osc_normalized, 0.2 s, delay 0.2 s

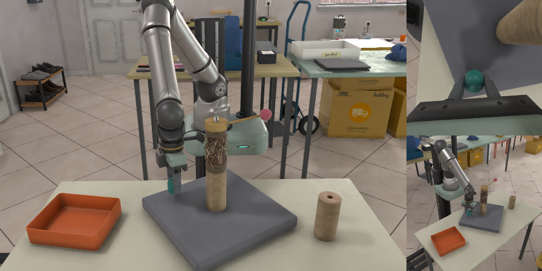R 448 -121 83, 0 0 -100, 92 39 0, 40. Base. Camera 1335 -32 641, -91 0 -41, 1 100 -2

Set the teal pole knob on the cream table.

[0.000, 0.003, -0.057, 0.001, 0.001, -0.012, 0.37, 0.000, 0.000, 0.000]
